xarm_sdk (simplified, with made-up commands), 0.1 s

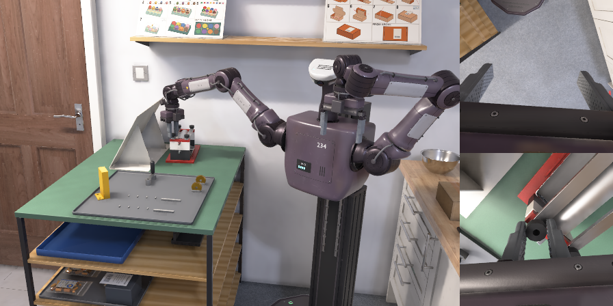R 95 -812 142, 0 0 -100, -100 7 0, 25. L 259 164 384, 0 0 -100, 0 100 0, 110. Base. Camera 1474 808 779, -70 -63 -33, -67 74 2
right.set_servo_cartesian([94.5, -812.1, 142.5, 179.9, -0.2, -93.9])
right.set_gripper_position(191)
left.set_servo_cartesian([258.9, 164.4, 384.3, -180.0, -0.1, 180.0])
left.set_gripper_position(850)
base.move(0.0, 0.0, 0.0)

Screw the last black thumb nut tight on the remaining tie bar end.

right.set_servo_cartesian([94.9, -812.0, 142.2, 179.8, -0.1, -99.9])
right.set_gripper_position(0)
left.set_servo_cartesian([258.9, 164.5, 384.3, -179.9, -0.1, 180.0])
